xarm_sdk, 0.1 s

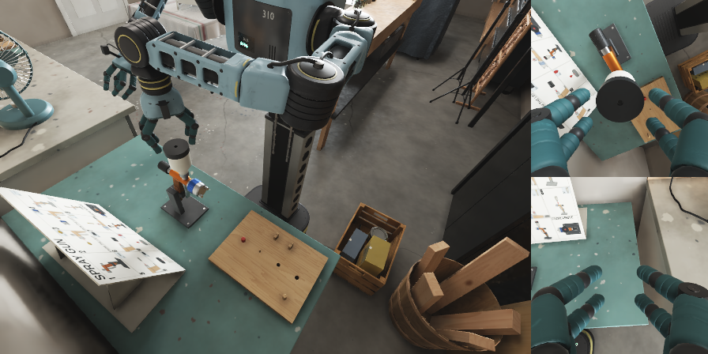R 380 -440 1070, 71 3 -71, 3 -100 -1, 36, tips 19 -26 131, 19 26 131, -19 26 131, -19 -26 131. L 451 15 1155, 0 0 -100, -90 43 0, 62, tips 19 39 131, 19 -39 131, -19 -39 131, -19 40 131. Base. Camera 677 471 1559, -53 -40 -75, -64 77 4
right.set_servo_cartesian([380.1, -440.5, 1069.8, -179.0, -45.0, 1.2])
right.set_gripper_position(275)
right.move_thumb(18.8, -26.1, 130.9)
right.move_index(18.6, 26.2, 130.7)
right.move_middle(-18.6, 25.7, 130.8)
right.move_ring(-18.6, -25.8, 131.0)
left.set_servo_cartesian([451.4, 14.8, 1155.2, -179.9, 0.3, -115.3])
left.set_gripper_position(469)
left.move_thumb(18.9, 38.8, 131.3)
left.move_index(18.6, -39.0, 130.5)
left.move_middle(-18.6, -39.4, 130.6)
left.move_ring(-18.6, 39.5, 130.7)
base.move(0.0, 0.0, 0.0)

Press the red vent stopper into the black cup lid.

right.set_servo_cartesian([380.1, -440.3, 1069.8, -179.1, -45.1, 1.3])
right.set_gripper_position(277)
right.move_thumb(18.9, -26.3, 130.9)
right.move_index(18.6, 26.3, 130.4)
right.move_middle(-18.6, 25.6, 130.6)
left.set_servo_cartesian([451.2, 14.5, 1160.7, -180.0, 0.3, -115.4])
left.set_gripper_position(471)
left.move_thumb(19.0, 39.1, 130.9)
left.move_index(18.6, -39.7, 130.5)
left.move_middle(-18.6, -39.1, 130.7)
base.move(0.0, -0.1, 0.0)
